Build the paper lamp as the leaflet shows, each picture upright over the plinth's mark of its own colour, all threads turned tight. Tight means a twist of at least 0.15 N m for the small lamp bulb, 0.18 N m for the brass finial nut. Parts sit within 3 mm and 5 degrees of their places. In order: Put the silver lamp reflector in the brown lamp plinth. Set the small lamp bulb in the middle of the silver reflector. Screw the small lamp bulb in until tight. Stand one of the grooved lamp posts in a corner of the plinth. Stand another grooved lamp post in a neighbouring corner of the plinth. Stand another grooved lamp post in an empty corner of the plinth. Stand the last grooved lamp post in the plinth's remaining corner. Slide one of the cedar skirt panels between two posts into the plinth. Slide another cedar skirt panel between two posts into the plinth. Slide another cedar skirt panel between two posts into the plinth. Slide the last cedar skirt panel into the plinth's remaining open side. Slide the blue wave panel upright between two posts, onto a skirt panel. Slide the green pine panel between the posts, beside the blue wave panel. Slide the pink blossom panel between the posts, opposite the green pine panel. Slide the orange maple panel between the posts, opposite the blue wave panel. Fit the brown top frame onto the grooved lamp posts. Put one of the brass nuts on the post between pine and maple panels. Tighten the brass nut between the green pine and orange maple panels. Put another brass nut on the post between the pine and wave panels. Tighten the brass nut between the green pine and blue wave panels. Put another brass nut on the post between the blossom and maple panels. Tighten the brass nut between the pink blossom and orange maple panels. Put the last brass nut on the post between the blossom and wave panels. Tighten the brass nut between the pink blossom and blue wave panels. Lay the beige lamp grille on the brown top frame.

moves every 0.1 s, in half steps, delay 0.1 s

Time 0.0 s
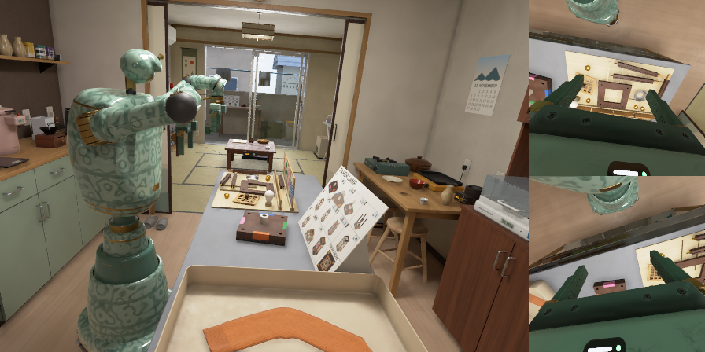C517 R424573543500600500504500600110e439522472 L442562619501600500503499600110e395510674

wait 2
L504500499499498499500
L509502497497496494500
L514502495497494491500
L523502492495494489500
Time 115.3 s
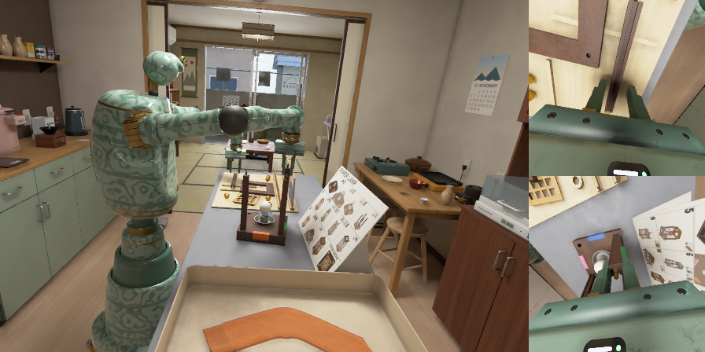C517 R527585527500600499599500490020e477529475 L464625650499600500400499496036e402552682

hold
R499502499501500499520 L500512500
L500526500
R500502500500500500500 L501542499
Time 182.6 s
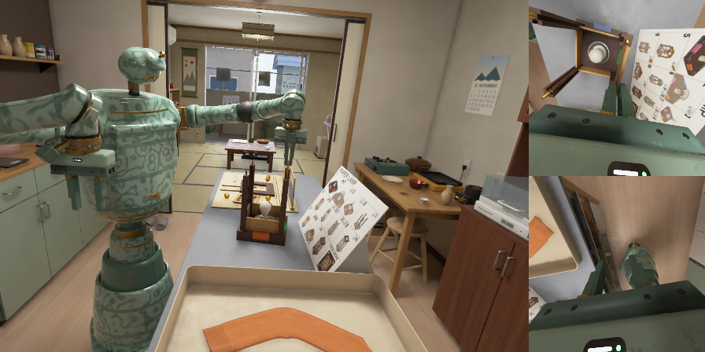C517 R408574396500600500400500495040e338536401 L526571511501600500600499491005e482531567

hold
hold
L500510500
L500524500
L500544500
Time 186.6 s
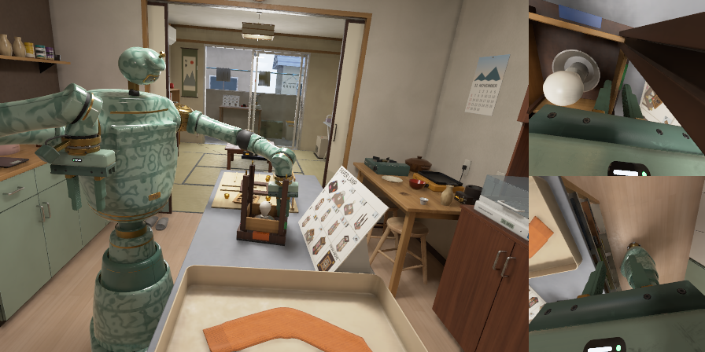C517 R408574396500600500400500495040e338536401 L526621511509600500599491490020e483562572

L499420501500500500500
L500402500501500504500
L500390500501500507500
L499384501500500508500
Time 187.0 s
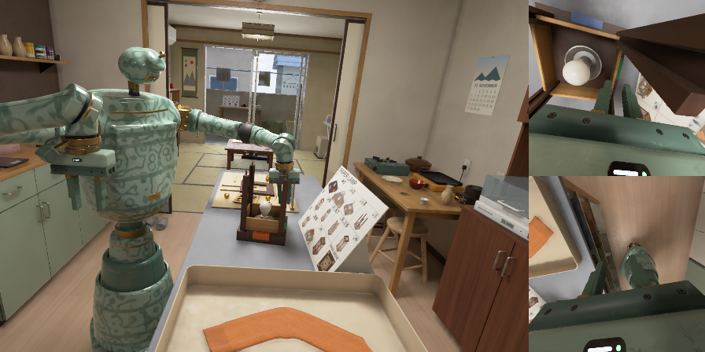C517 R408574397500600500400500495040e338536401 L526606511509600500599491490020e484553573

L501382510500500508500
L504386521501498507500
L507402543500498506500
L511420567500496503500
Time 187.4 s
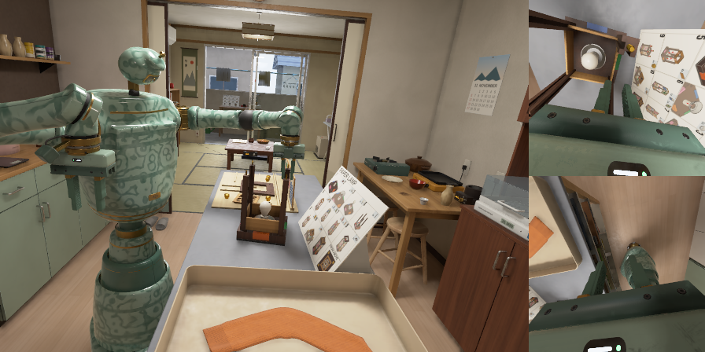C517 R408574396500600500400500495040e339536401 L527582512504600500600496491020e484538572

L516446592501494501500
L518476607501494501500
L520508611500494500500
L521530612501494499500
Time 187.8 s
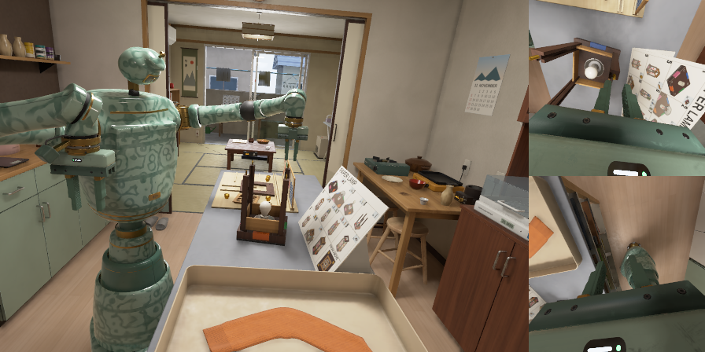C517 R408574396500600500400500495040e338536401 L530570530502600500600498494020e484531585

L521544612501494499500
L518552609500494500500
L518554609500492500500
L518554607500492500500
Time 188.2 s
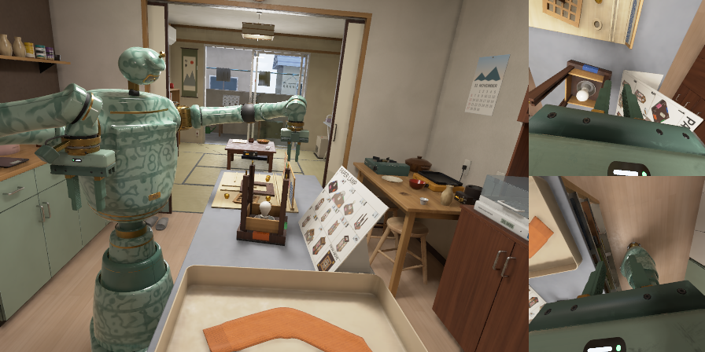C517 R408574396500600500400500495040e338536401 L534579553503600500600497499020e482537604

L520550602501494499500
L516544590501496499500
L511534570500496500500
L507522545
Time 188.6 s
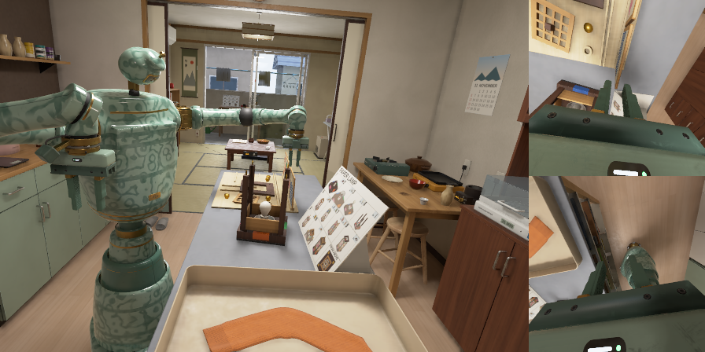C517 R408574397500600500400500495040e338536401 L538589574503600500600497503020e478542617

L504510521
hold
hold
hold
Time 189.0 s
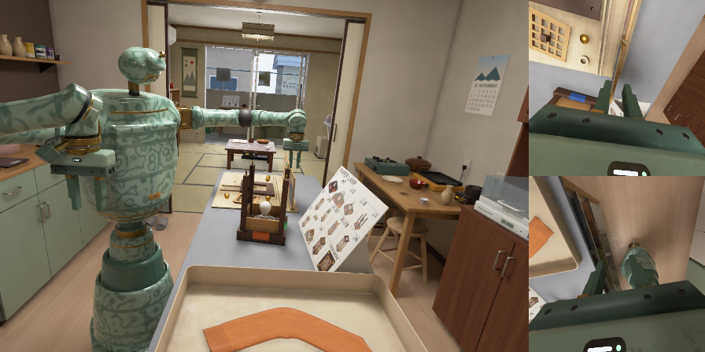C517 R408574396500600500400500495040e338536401 L539592580503600500600497504020e477544620

L500512500
L500526500501500499500
L500544500
L500550500501500501500
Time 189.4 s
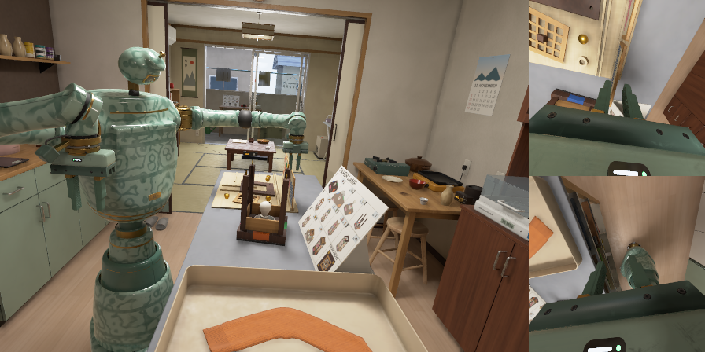C517 R408574396500600500400500495040e338536401 L539596580503600501600496504020e477545620

L500542500
L499528499500500500500
L497512500
L499502501
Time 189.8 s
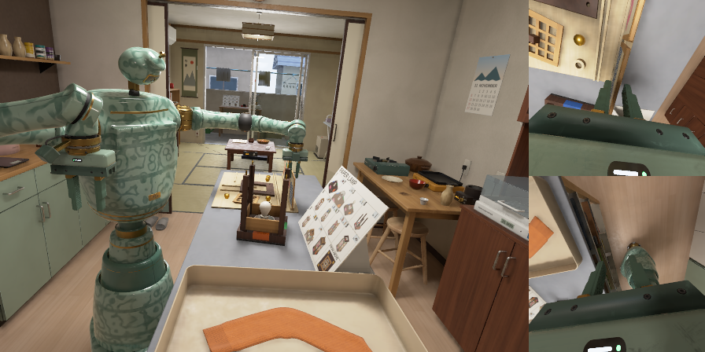C517 R408574396500600500400500495040e339536401 L539604580503600501600497504020e477549619

hold
L500500500
L500500500500500500480
hold
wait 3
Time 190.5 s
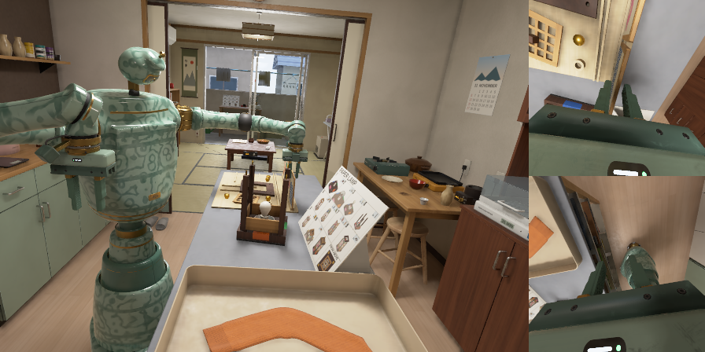C517 R408574396500600500400500495040e338536401 L539604580503600501600497504020e477549619

hold
hold
hold
L499494501
L499488501
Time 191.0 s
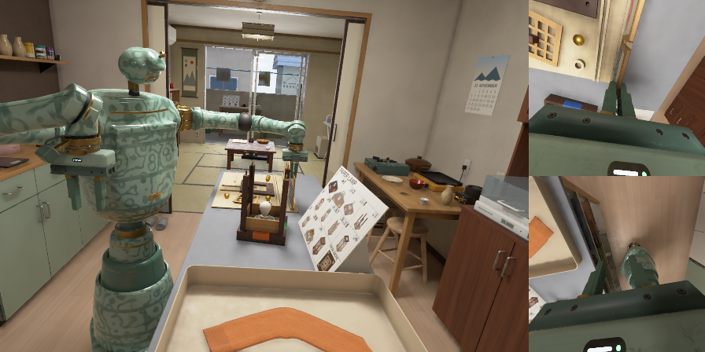C517 R408574396500600500400500495040e338536401 L539604580503600501600497504005e477549619

L497476500
L497460500
L499436501
L500412500
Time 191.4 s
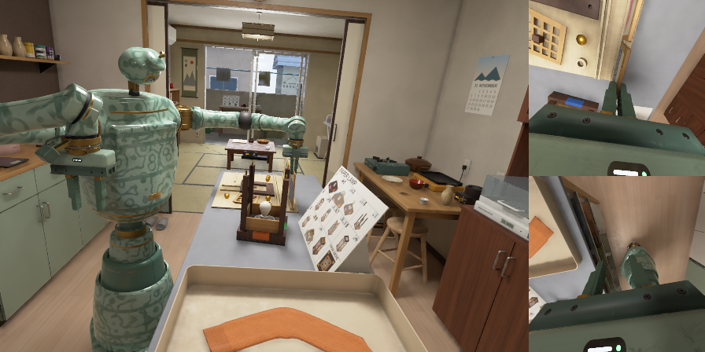C517 R408574396500600500400500495040e338536401 L539598580503600501600497504005e477547620

L500394500
L499382499500502500500
L496380496500506500500
L492382488500512500500
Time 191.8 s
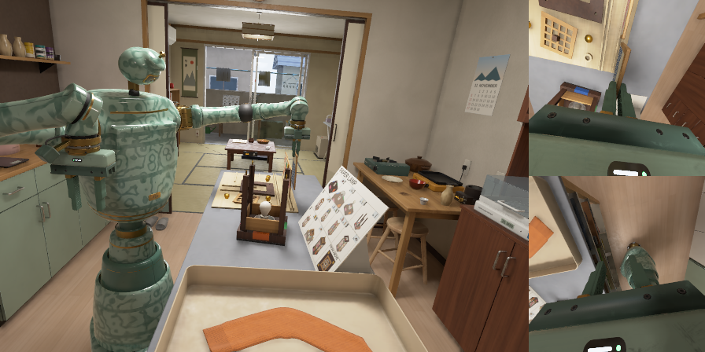C517 R408574396500600500400500495040e338536401 L539576579503600500600497503005e477538618

L480398467503532500500
L466416447503554500500
L455434427503574500500
L447442412501586501500
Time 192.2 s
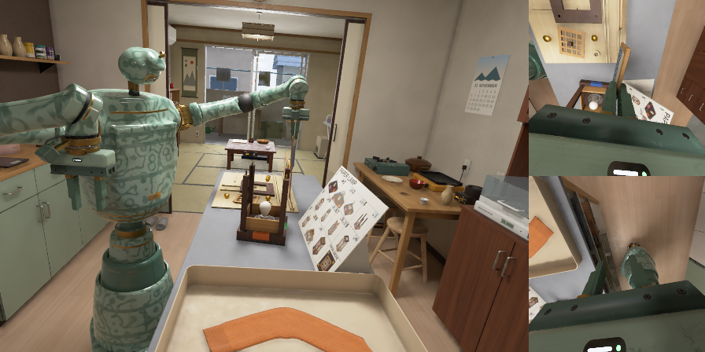C517 R408574396500600500400500495040e339536401 L534556571503600501597497475005e477525613

L443448405503592503500
L443448405500594503500
L444448407500594503500
L446448408499592501500
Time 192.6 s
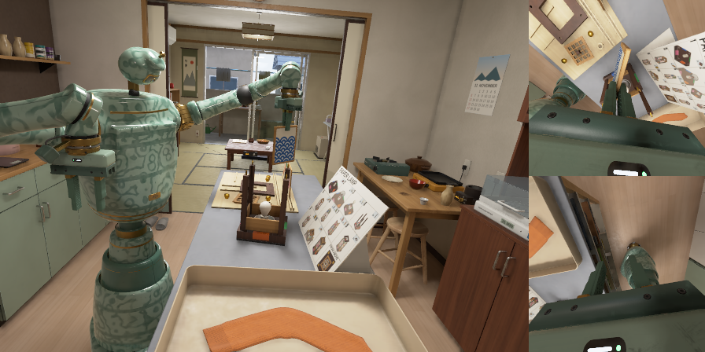C517 R408574396500600500400500495040e339536401 L523545551501600500560500420005e477516604

L447458412499588501500
L450470418499582501500
L463488438500562500500
L477498461499540501500
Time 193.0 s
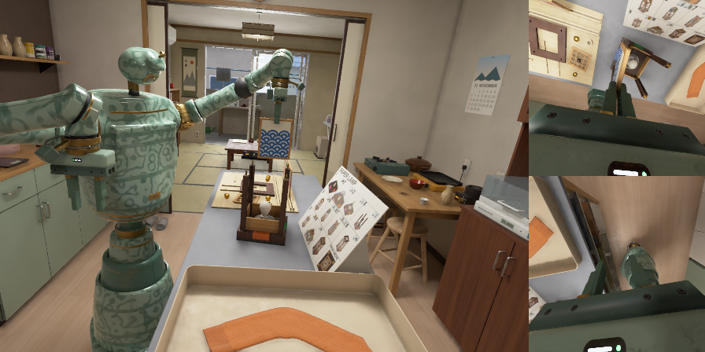C517 R408574396500600500400500495040e339536401 L512537534500600500503500400005e476508592

L489502483499520501500
hold
hold
hold
L499500501
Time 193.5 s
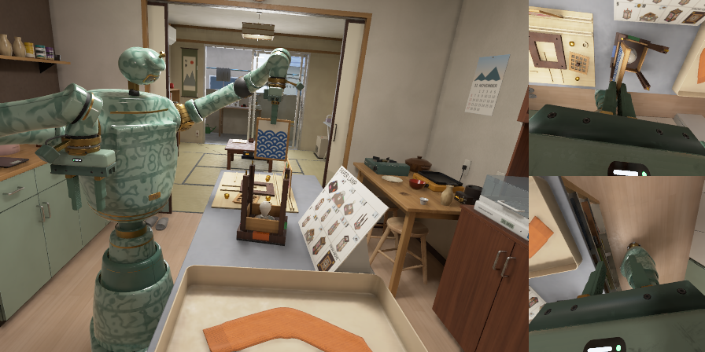C517 R408574396500600500400500495040e339536401 L510537530500600500490500400005e475507589

L499504501
L500508500501500499500
L500510500
L499512501
L499512501
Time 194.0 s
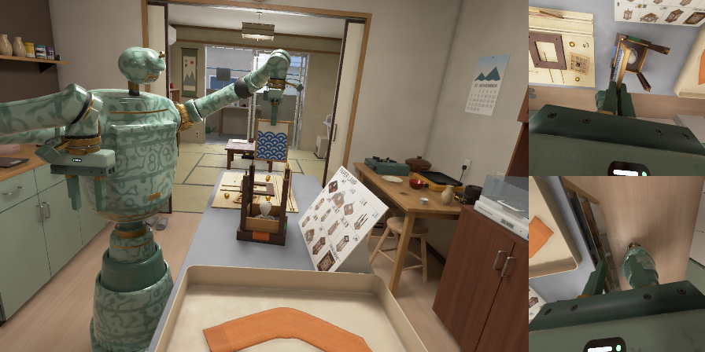C517 R408574396500600500400500495040e338536401 L510539530500600501491501400005e476508589

L500510503
L499510501
L500510500
L500510500
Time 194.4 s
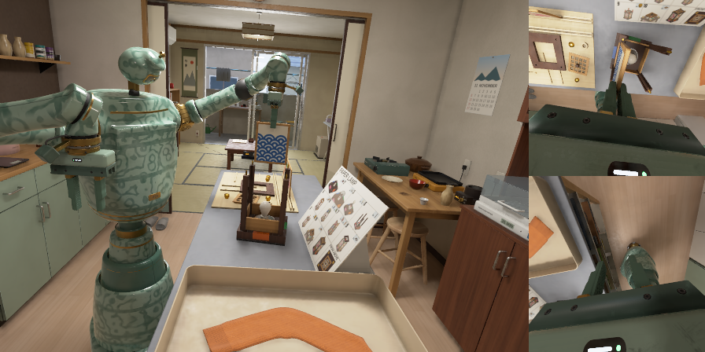C517 R408574396500600500400500495040e338536401 L510541530500600501491501400005e477510590

L499510501
L499510501
L499510501
L500510500
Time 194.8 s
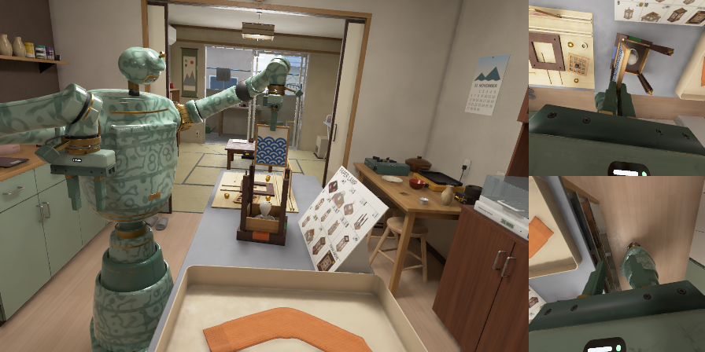C517 R408574396500600500400500495040e338536401 L510544530500600501491501400005e477511591

L500510500
L499510501
L499506501
L499502501
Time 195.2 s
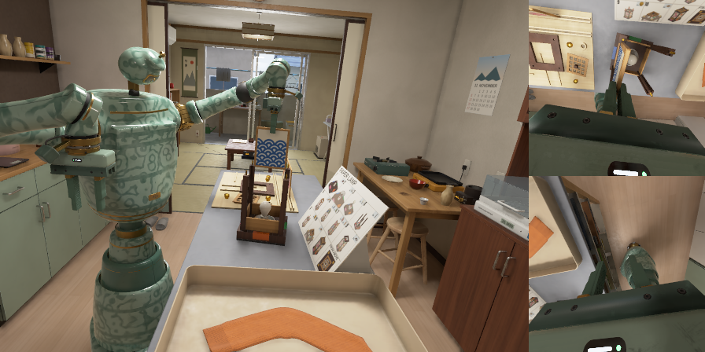C517 R408574396500600500400500495040e338536401 L510546530500600501491501400005e478512591

hold
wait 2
L500508500
L500518500
L499536501
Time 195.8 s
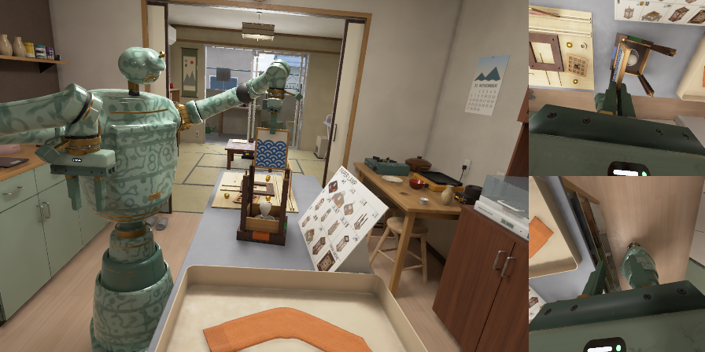C517 R408574396500600500400500495040e338536401 L510547530500600501490501400005e478513591

L499550501
L500560500
L500562500
L497564500
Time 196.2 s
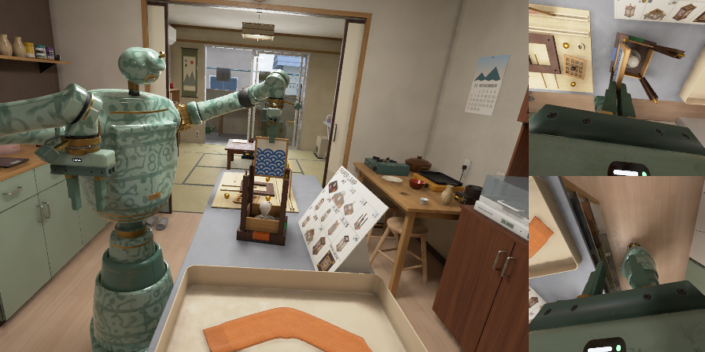C517 R408574396500600500400500495040e338536401 L510557530500600501490501400005e480519594

L497566500e512546510
L500564500500498500500e510546507
L500564500
L500560500
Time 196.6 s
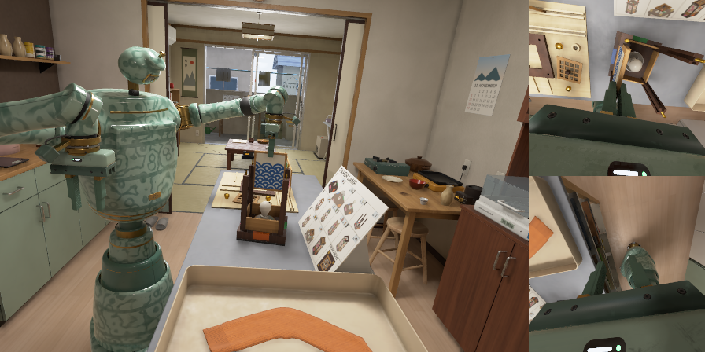C517 R408574397500600500400500495040e338536401 L510571530500600501491501400005e483528595

L499552501
L499540501
L499530501
L500518500
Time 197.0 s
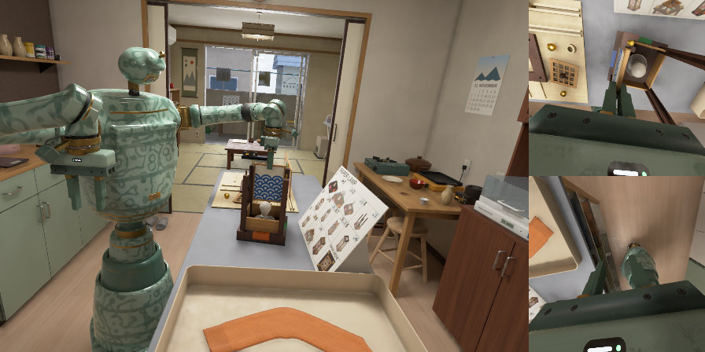C517 R408574396500600500400500495040e338536401 L510582530500600501491501400005e484535597

L500508500
hold
L497500500
hold
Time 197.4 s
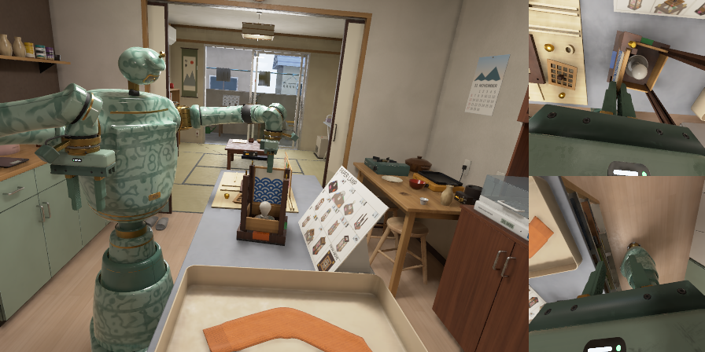C517 R408574396500600500400500495040e338536401 L510585530500600501491501400005e484536597

hold
L499502501501500501515
hold
L500500500
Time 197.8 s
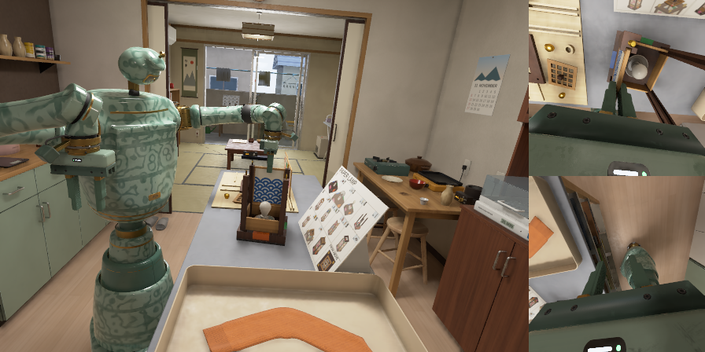C517 R408574396500600500400500495040e338536401 L510585530500600502491502400018e484536597

hold
hold
L499496501
L499488501
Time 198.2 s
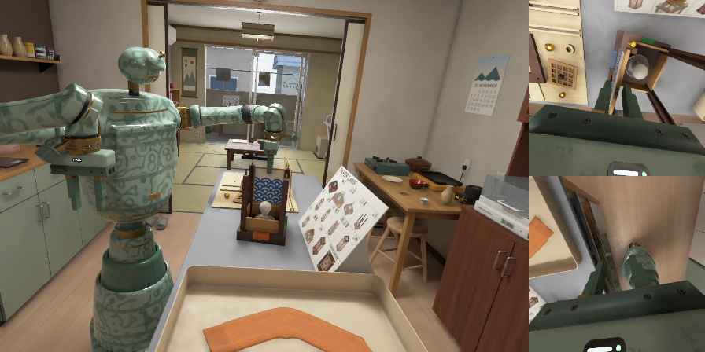C517 R408574396500600500400500495040e338536401 L510585530500600502491502400020e484536596

L499470501
L500450503499498499503
L504434518499492499500
L507430540500484500500
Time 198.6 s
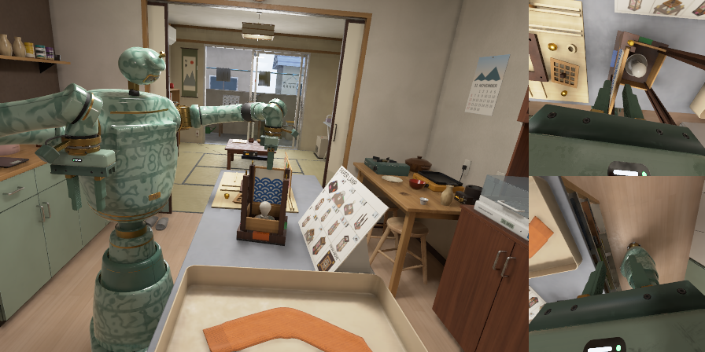C517 R408574396500600500400500495040e338536401 L510579530500600501491501400023e483533596

L514452570500472500500
L522478595500462500500
L525504611500456500500
L525518617500452500500
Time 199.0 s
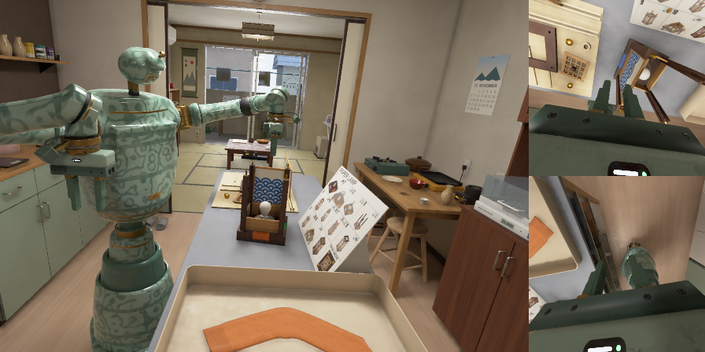C517 R408574396500600500400500495040e338536401 L513569543501600501510501401023e480528606

L524526618500450500500
L524526618500450500500
L525526617500450500500
L527526618500450500500
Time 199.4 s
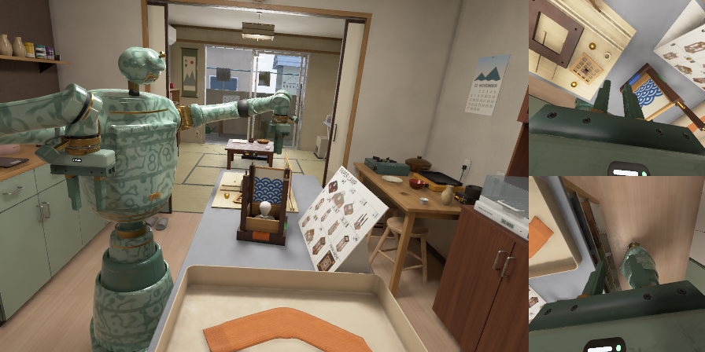C517 R408574396500600500400500495040e338536401 L518574567501600500544500410023e474533623

L527526618500452500500
L525526617500452500500
L525528617501450499500
L527526615500452497500
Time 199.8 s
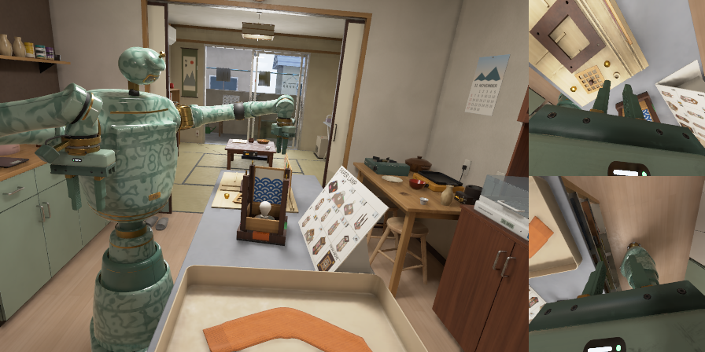C517 R408574397500600500400500495040e338536401 L524580592500600500573499432023e466538635

L527526615499452499500
L527526618499452499500
L527526618500450500500
L527526618500452500500
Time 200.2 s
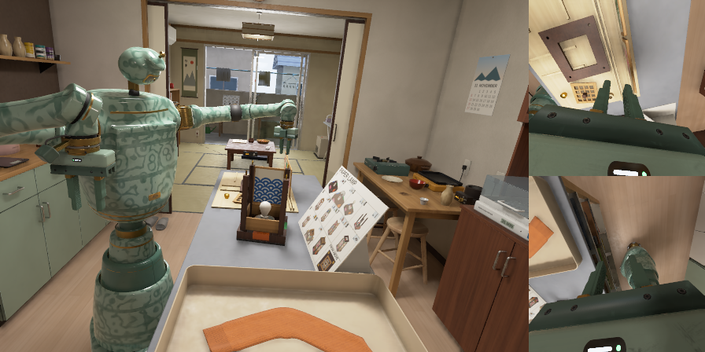C517 R408574397500600500400500495040e338536401 L529585617501600499592498461023e461541641

L525526611501454499500
L524524601500458497500
L519516578500466497500
L513510551501478499500
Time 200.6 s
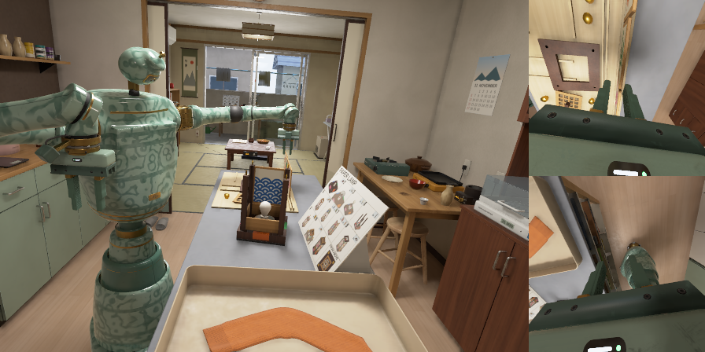C517 R408574397500600500400500495040e338536401 L534591640502600499600498494023e461543641

L507504521501490499500
hold
L500498500
hold
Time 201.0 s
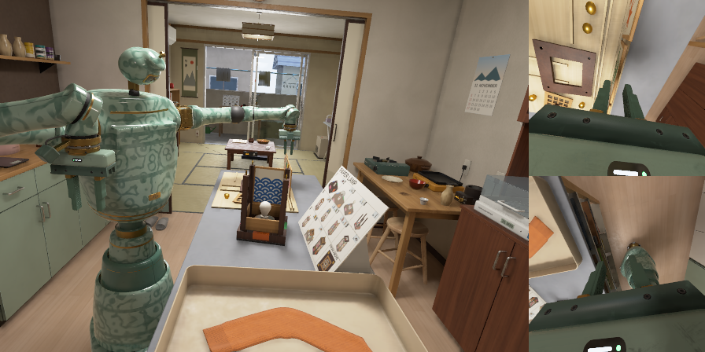C517 R408574396500600500400500495040e338536401 L536592647502600499600498504023e462543640

L500502500
L501512499501500501500
L501526499
L500542500501502501500
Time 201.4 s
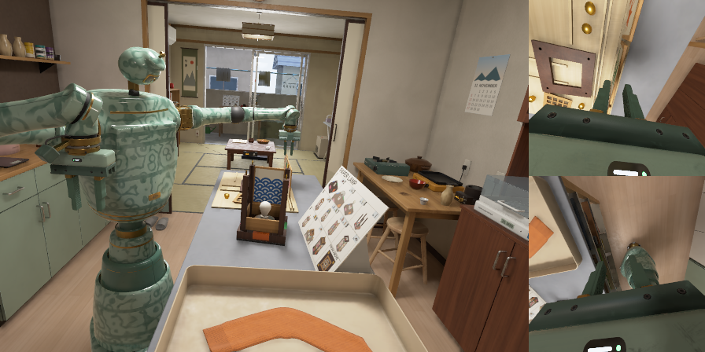C517 R408574397500600500400500495040e338536401 L536594647502600500600498504023e462543640

L501550501503502500500
L501542501
L500528500
L499512499
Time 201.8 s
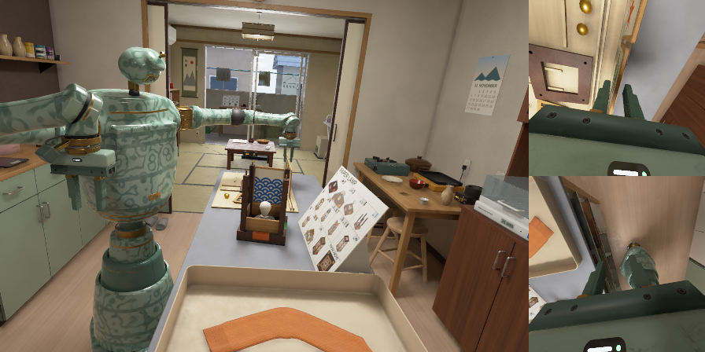C517 R408574397500600500400500495040e338536401 L536603647502600502600498503023e463546639

hold
L500500500
hold
hold
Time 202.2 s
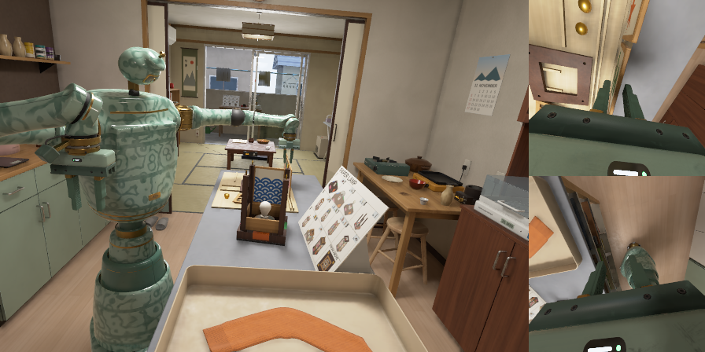C517 R408574397500600500400500495040e338536401 L536604647502600501600498503023e463546639

L499498501500500500477
hold
hold
hold
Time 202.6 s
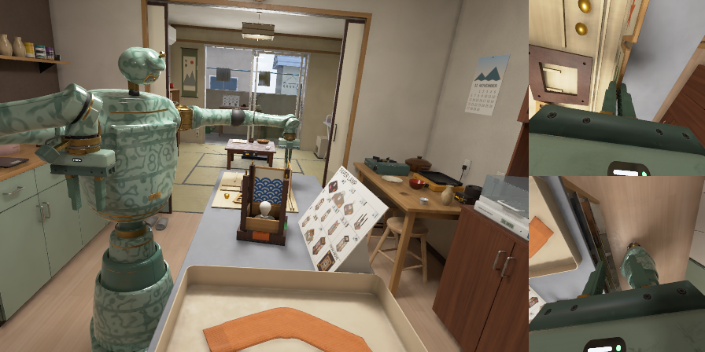C517 R408574397500600500400500495040e338536401 L536604647502600501600498503005e463546639

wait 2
L499496499
L499490499
L499476499
L500462500
L500436500
